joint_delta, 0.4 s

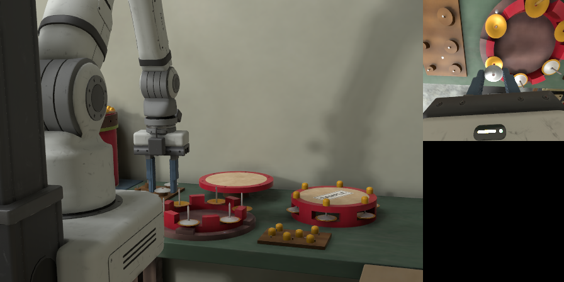R joints 1 31 128 1 20 -5, 468 -8 90, 1 1 -100, 4 -100 -1, 37. Torso joints 511. Base. Camera -736 -436 397, 95 25 -16, 25 -97 -2

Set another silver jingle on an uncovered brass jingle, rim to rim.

R501504503497494502496
